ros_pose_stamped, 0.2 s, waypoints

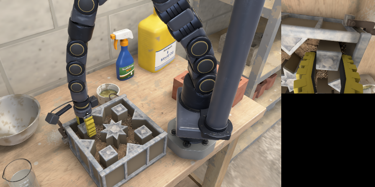R 327 71 105, 0 0 -100, 71 -70 0, 37. Camera 102 594 703, 9 -75 -65, -99 -12 0
pose: {position: {x: 0.3273, y: 0.0714, z: 0.1054}, orientation: {x: 0.922, y: 0.387, z: -0.002, w: 0.001}}
gripper: {position: 0.0373}

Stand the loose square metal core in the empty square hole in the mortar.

pose: {position: {x: 0.3273, y: 0.0715, z: 0.1034}, orientation: {x: 0.922, y: 0.387, z: -0.001, w: -0.003}}
gripper: {position: 0.0513}
